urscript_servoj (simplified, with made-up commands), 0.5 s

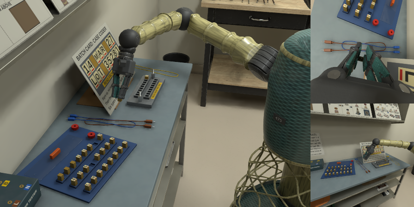R joints 140 82 49 115 104 63 -8, 679 -444 117, 42 33 -84, 61 -79 0, 15. Torso joints 450. Base. Camera 1295 830 939, -45 -72 -52, -85 53 1
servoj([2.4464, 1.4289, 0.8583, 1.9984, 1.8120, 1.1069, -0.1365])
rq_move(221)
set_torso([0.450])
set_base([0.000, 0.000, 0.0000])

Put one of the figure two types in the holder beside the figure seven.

servoj([2.5382, 1.7105, 0.9440, 2.0652, 1.7919, 1.3883, -0.2864])
rq_move(236)
set_torso([0.452])
